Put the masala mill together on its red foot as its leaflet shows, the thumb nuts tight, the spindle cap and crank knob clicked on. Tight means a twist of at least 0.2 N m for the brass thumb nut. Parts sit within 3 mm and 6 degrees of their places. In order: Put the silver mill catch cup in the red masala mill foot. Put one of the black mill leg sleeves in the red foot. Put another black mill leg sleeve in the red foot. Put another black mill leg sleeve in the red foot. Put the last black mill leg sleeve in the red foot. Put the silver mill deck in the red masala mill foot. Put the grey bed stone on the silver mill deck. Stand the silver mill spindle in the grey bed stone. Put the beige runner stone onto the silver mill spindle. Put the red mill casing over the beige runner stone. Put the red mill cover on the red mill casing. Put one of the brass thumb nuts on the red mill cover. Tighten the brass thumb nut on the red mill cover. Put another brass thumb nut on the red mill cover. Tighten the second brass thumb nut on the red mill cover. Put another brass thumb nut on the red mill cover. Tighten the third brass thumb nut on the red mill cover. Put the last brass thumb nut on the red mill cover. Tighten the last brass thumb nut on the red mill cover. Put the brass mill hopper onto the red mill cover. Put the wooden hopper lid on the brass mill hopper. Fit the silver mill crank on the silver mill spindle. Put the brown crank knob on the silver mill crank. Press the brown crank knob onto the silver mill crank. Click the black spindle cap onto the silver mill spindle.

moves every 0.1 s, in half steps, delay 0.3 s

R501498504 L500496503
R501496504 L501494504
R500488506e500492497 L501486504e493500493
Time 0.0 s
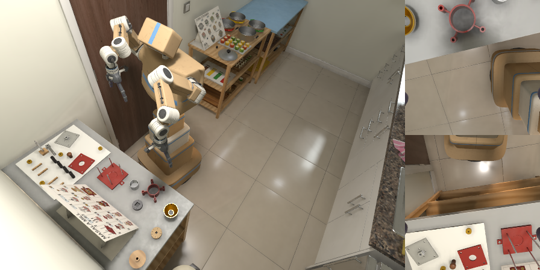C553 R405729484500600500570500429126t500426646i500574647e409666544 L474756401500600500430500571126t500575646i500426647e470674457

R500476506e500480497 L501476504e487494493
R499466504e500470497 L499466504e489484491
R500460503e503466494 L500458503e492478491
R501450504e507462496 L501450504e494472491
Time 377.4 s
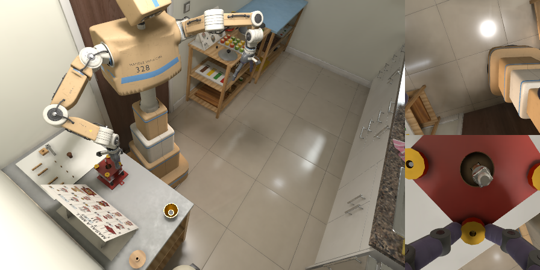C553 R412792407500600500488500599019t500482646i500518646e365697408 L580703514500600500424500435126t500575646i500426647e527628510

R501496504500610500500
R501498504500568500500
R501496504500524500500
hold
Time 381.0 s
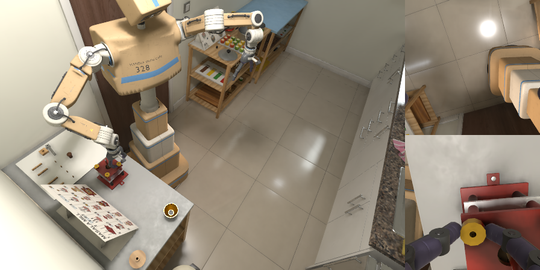C553 R412792407500600500426501432021t500481646i500519647e367692406 L580703514500600500424500435126t500575646i500426647e527628510

R501496504500614500500t500511496
R501496504499618499500
R501496504500618500500
R501496504500616500500e506506500
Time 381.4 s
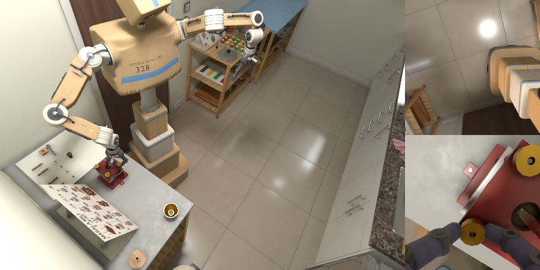C553 R412793407500600500401500513019t500482646i500518646e366695407 L580703514500600500424500435126t500575646i500426647e527628510

R501496504500616500500
R501496504500614500500
R501496504500616500500
R501496504500616500500
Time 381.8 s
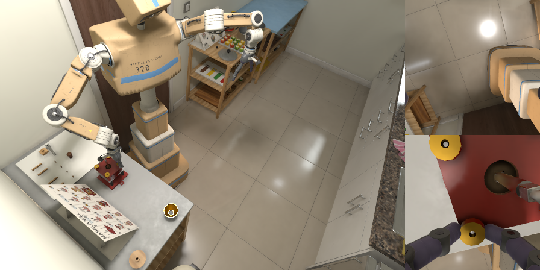C553 R412793407500600500447500585019t500482646i500518646e365696408 L579703514500600500424500435126t500575646i500426647e527628510

R500496503500616500500
R501496501500616500500
R501496501500610500500
R500496503500568500500
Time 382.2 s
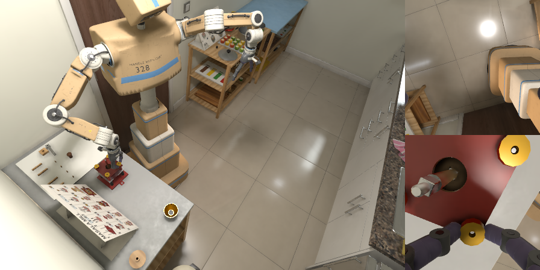C553 R412793407500600500532500595019t500482646i500517646e364698409 L580703514500600500424500435126t500575646i500426647e527628510

R500496503500524500500
hold
hold
R500496503500494500500t500505498i500492497
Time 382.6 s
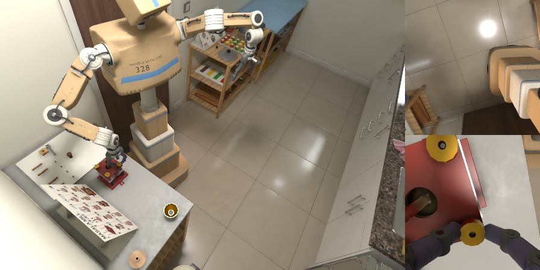C553 R412793407500600500582500558019t500482646i500517646e364700410 L580703514500600500424500435126t500575646i500426647e527628510

R501496501500482500500t500501500i500499500
R501496501500444500500t500498500i500502500
R500496503500404500500t500498500i500502500e509488492
R499498504500386500500
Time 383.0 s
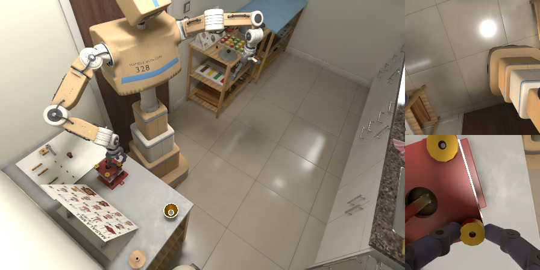C553 R412793407500600500580500561020t500482646i500518646e364700410 L580703514500600500424500435126t500575646i500426647e527628510

R500496503499382499500
R500496503499386499500
R499496504500384500500i500501500
R499496504499382501500t500499500
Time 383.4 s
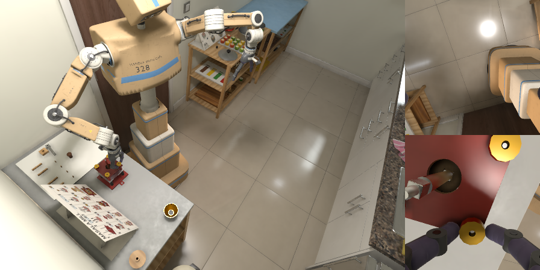C553 R412793407500600500521500598025t500479646i500520647e365698409 L580703514500600500424500435126t500575646i500426647e527628510

R500498503500384500500
R500498503500384500500
R500496503500384500500
R500496503500384500500
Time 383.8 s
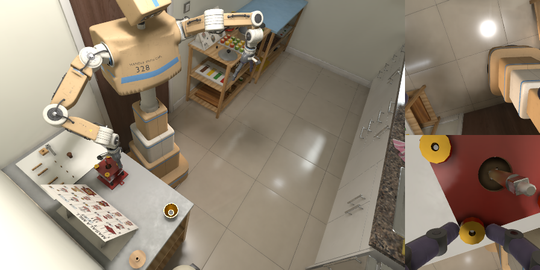C553 R412792407500600500438500579026t500479646i500521647e365696408 L580703514500600500424500435126t500575646i500426647e527628510

R500496503499382499500
R500496503499384499500e509486492
R499496501500384500500
R500498503500382500500
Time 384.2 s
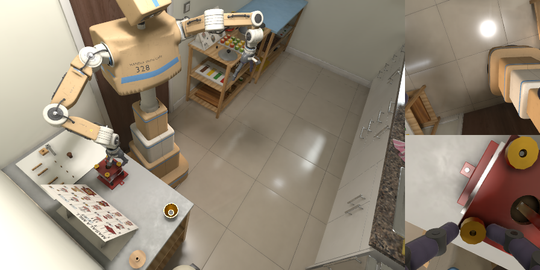C553 R412792407500600500400500503026t500478646i500521647e366695407 L580703514500600500424500435126t500575646i500426647e527628510

R500498503500392500500
R500496503500432500500
R500496503500478500500
R500498503500496500500
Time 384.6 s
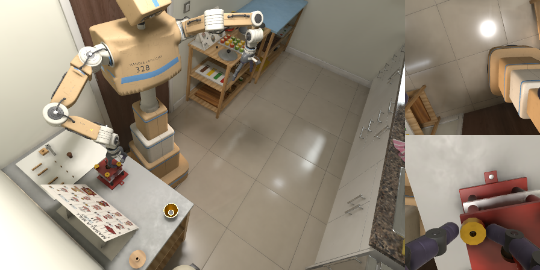C553 R412793407500600500434500425026t500478646i500521647e366692406 L580703514500600500424500435126t500575646i500426647e527628510

hold
hold
R500496503500506500500t500504500i500495500
R500496503500520500500
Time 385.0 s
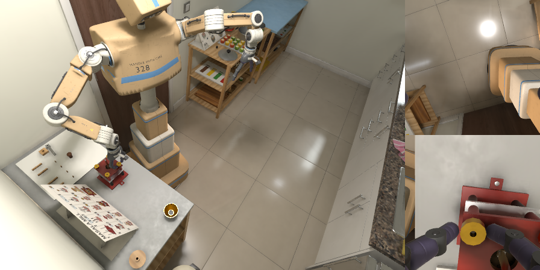C553 R412792407500600500450500413027t500478646i500521647e367692406 L580703514500600500424500435126t500575646i500426647e527628510

R500496503500558500500t500504500i500500499
R500498503500596500500t500501500i500496499
R500498503500610500500t500505498i500490496
R499496501500616500500t500508497i500484495
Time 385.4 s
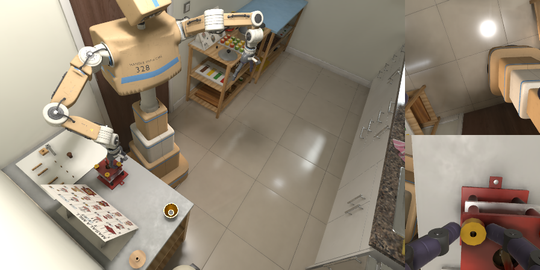C553 R412792407500600500439500420023t500481646i500520647e367692406 L580703514500600500424500435126t500575646i500426647e527628510

R499496504500614500500t500510496i500483494
R500496503499616501500t500510496
R500496503499618501500
R501496504500616500500
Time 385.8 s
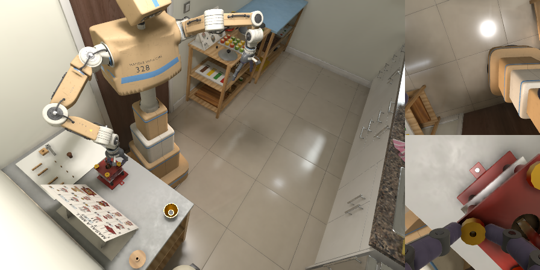C553 R412792407500600500400501491020t500482646i500518646e366694407 L580703514500600500424500435126t500575646i500426647e527628510

R501496504500616500500e503504500
R501496504500616500500
R501496504500618500500
R501496504500614500500
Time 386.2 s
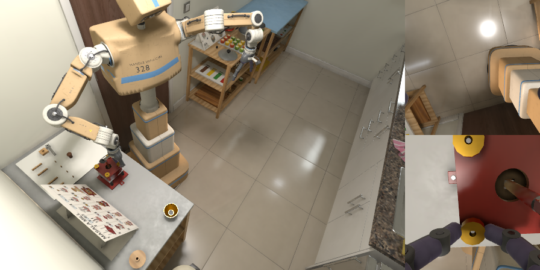C553 R412793407500600500429500571019t500482646i500518646e365696408 L580703514500600500424500435126t500575646i500426647e527628510

R500496503500616500500
R500496503500618500500
R500496503499618501500
R500496503499608501500
